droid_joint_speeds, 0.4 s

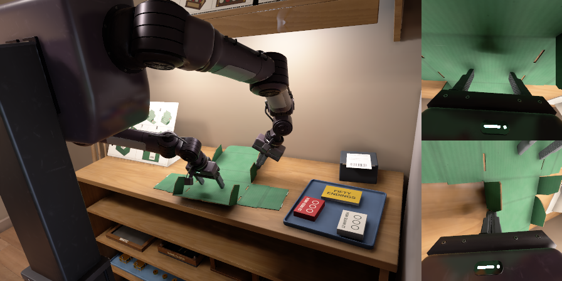R joints 66 24 -102 38 -45 30 106, 603 -174 850, 6 50 -86, -11 86 50, 0. L joints 27 14 -74 79 -6 -65 78, 468 -34 818, 48 -1 -88, 2 100 0, 80. Torso joints 866. Base. Camera -371 -579 1368, 79 50 -35, 49 -86 -12

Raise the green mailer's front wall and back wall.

[-0.25, 0.75, 0.39, 1.23, 0.44, -0.80, -0.26, 0.95, 0.00, 0.00, 0.00, -0.01, 0.00, 0.00, 0.00, 0.27, 0.000, 0.000, 0.000, 0.000]
